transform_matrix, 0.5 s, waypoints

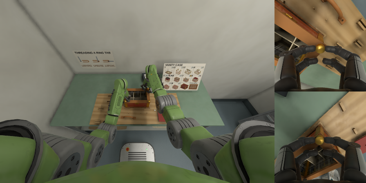R 616 -95 133, -6 4 -100, -62 -78 0, 19, tips 19 -19 130, 18 17 130, -18 14 129, -18 -14 129. L 508 121 131, 6 4 -100, -60 80 0, 19, tips 19 18 130, 18 -18 131, -18 -13 129, -18 14 129. Base. Head 0 56. Camera 105 0 875, 56 0 -83, 0 -100 0
right matrix: 0.782 -0.620 -0.058 0.616 -0.619 -0.784 0.041 -0.095 -0.071 0.003 -0.997 0.133; gripper: 0.019; thumb: 0.019 -0.019 0.130; index: 0.018 0.017 0.130; middle: -0.018 0.014 0.129; ring: -0.018 -0.014 0.129
left matrix: -0.799 -0.599 0.055 0.508 -0.598 0.801 0.035 0.121 -0.066 -0.005 -0.998 0.131; gripper: 0.019; thumb: 0.019 0.018 0.130; index: 0.018 -0.018 0.131; middle: -0.018 -0.013 0.129; ring: -0.018 0.014 0.129
base: 0.000 0.000 0.000
head: 0.001 0.978

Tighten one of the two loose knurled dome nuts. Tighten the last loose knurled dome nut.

right matrix: -0.166 -0.986 0.006 0.634 -0.984 0.166 0.071 -0.088 -0.071 0.006 -0.997 0.133; gripper: 0.002; thumb: 0.018 -0.011 0.128; index: 0.018 0.006 0.126; middle: -0.018 0.006 0.126; ring: -0.018 -0.006 0.126
left matrix: -0.894 0.445 0.057 0.509 0.443 0.896 -0.033 0.102 -0.066 -0.004 -0.998 0.131; gripper: 0.002; thumb: 0.019 0.010 0.127; index: 0.018 -0.006 0.125; middle: -0.018 -0.004 0.126; ring: -0.018 0.005 0.126
head: 0.003 0.978
